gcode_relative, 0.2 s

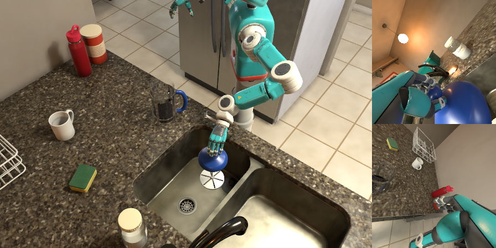R 287 -14 1276, 0 0 -100, 100 0 0, 63, tips 10 -8 81, 14 69 82, 3 70 83, -8 70 80, -19 69 68. L 235 487 1073, 20 37 -91, -42 -81 -42, 15, tips 10 -19 81, 14 -42 83, 2 -45 83, -8 -40 80, -19 -39 72. Camera 365 1153 1993, -5 -65 -76, -100 9 -1

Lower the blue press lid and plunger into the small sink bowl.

T2 G91 G1 X-0.1 Y0.0 Z-35.5 A0.0 B0.0 C0.0 S0.4
